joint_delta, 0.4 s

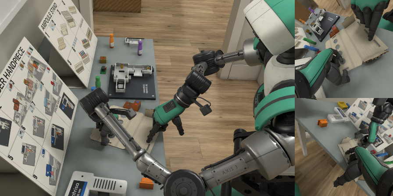R joints 75 16 -71 121 35 -93 54, 427 98 16, -6 -2 -100, 84 54 -6, 72, tips 15 -13 123, 15 105 124, 6 44 74, -10 40 66, -22 39 60. L joints 75 33 -43 81 77 -94 -54, 603 164 3, -1 21 -98, -2 98 21, 17, tips 17 -24 107, 17 -69 107, 6 -43 74, -10 -40 66, -21 -39 60. Torso joints 91. Base. Camera 346 774 723, 17 -76 -63, -96 -27 6

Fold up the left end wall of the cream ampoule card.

R499495498484516491495485t500500500i500486503m500500500r500500500l500500500 L496500499499497506498501t500500500i499498501m500500500r500500500l500500500 B500500500
